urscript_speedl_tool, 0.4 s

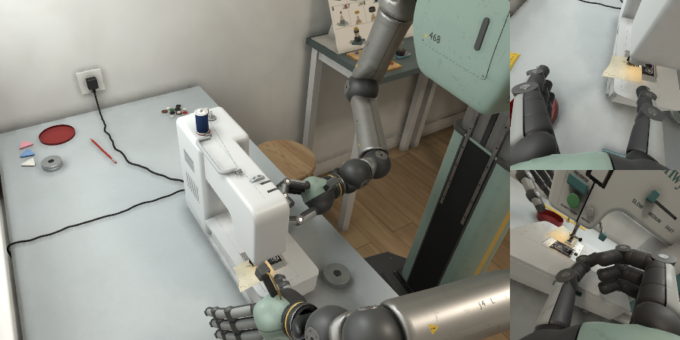R 61 674 667, -83 6 -56, -49 -58 65, 0, tips 0 0 145, 23 11 108, 0 11 108, -23 11 108. L -4 678 450, -50 60 62, 78 -1 63, 126, tips 0 76 145, 23 -74 147, 0 -74 147, -23 -74 147. Base. Camera 1553, 1 63 78, 100 -1 0

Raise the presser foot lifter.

speedl(in_tool([-0.003, 0.002, 0.014, 0.00, 0.00, 0.00]), a=5) # right
rq_move(255) # right
set_thumb([0.000, 0.000, 0.000]) # right
set_index([0.000, 0.000, 0.000]) # right
set_middle([0.000, 0.000, 0.000]) # right
set_ring([0.000, 0.000, 0.000]) # right
speedl(in_tool([0.001, 0.001, 0.002, 0.00, 0.00, 0.00]), a=5) # left
rq_move(0) # left
set_thumb([0.000, 0.000, 0.000]) # left
set_index([0.000, 0.000, 0.000]) # left
set_middle([0.000, 0.000, 0.000]) # left
set_ring([0.000, 0.000, 0.000]) # left
set_base([0.000, 0.000, 0.000])
